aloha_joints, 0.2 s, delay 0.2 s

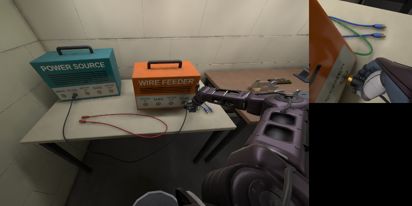R joints 98 84 -120 94 78 -49 149, 470 -459 861, 67 38 -64, -30 -65 -70, 13, tips 12 27 104, 19 54 105, 5 52 105, -8 34 51, -17 34 46. Torso joints 633. Base. Head -28 43. Camera 124 -42 1360, 65 -34 -68, -46 -89 0
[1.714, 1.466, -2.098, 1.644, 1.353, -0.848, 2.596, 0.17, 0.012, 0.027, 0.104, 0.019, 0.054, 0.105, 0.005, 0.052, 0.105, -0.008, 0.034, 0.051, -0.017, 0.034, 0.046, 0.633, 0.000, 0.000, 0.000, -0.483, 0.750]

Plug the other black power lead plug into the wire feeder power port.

[1.709, 1.448, -2.095, 1.621, 1.368, -0.845, 2.587, 0.00, 0.019, 0.069, 0.076, 0.016, 0.029, 0.094, 0.004, 0.031, 0.093, -0.008, 0.034, 0.049, -0.018, 0.033, 0.044, 0.633, 0.000, 0.000, 0.000, -0.482, 0.750]
